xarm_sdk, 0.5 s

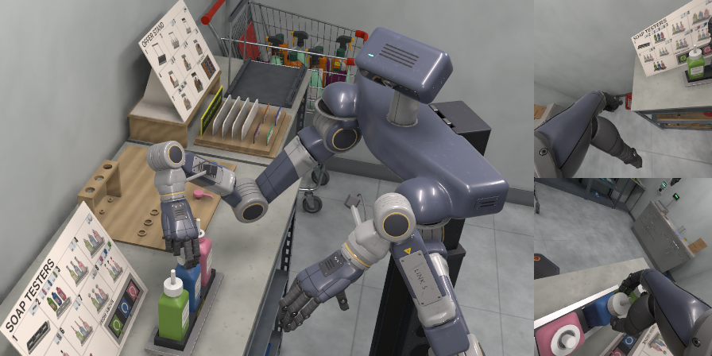R 500 -58 194, 1 -1 -100, -10 99 -1, 50, tips 15 15 124, 23 79 125, 6 79 125, -10 40 64, -21 39 59. L 349 350 381, 0 0 -100, -100 0 0, 96, tips 15 12 123, 21 -106 124, 4 -106 125, -13 -107 122, -28 -104 102. Base. Camera 745 1159 1286, -27 -77 -57, -95 29 6
right.set_servo_cartesian([499.8, -58.0, 193.9, -179.3, 0.4, -174.3])
right.set_gripper_position(438)
right.move_thumb(15.1, 14.6, 124.1)
right.move_index(23.4, 79.1, 125.2)
right.move_middle(6.1, 79.0, 125.1)
right.move_ring(-10.0, 40.1, 63.8)
right.move_little(-21.2, 39.2, 58.5)
left.set_servo_cartesian([348.7, 350.4, 380.8, 179.9, -0.1, -90.0])
left.set_gripper_position(850)
left.move_thumb(15.0, 12.0, 123.1)
left.move_index(21.1, -105.7, 124.2)
left.move_middle(4.0, -106.2, 125.3)
left.move_ring(-12.6, -106.9, 121.5)
left.move_little(-28.2, -104.4, 102.2)
base.move(0.0, 0.0, 0.0)

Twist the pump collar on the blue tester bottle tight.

right.set_servo_cartesian([499.1, -58.0, 192.3, -179.9, -0.3, -127.5])
right.set_gripper_position(437)
right.move_thumb(14.9, 14.7, 124.1)
right.move_index(23.4, 79.3, 125.2)
right.move_ring(-10.0, 40.1, 65.3)
right.move_little(-21.3, 39.3, 59.4)
left.set_servo_cartesian([348.8, 350.9, 380.6, 179.9, -0.1, -90.0])
base.move(0.1, 0.0, 0.0)
